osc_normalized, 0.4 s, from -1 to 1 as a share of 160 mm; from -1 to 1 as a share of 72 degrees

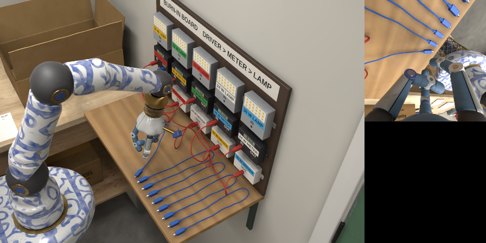R 408 -25 96, -23 0 -97, -97 -1 23, 28, tips 0 28 102, 16 10 146, -16 9 147. Base. Camera 25 -831 1053, 40 61 -68, 85 -53 2

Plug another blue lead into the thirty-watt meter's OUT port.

[-0.182, -0.163, -0.218, -0.004, 0.150, 0.005, 0.61, 0.000, 0.000, 0.000, 0.000, 0.000, 0.000, 0.000, 0.000, 0.000, 0.000, 0.000, 0.000]
